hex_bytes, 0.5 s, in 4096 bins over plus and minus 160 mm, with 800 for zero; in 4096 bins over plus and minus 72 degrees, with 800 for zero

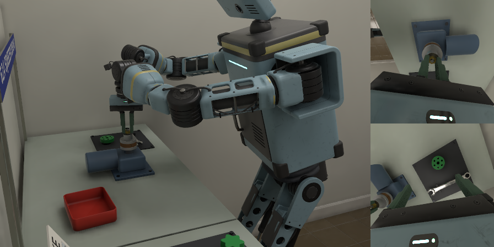R -269 388 1439, -31 95 -4, -12 1 99, 110. L -202 419 1219, 0 100 0, -100 0 -9, 16. Base. Camera 570, 0 31 95, 100 0 0

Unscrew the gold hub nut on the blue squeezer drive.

8008008008008008000008008008008018007FBB71800800800
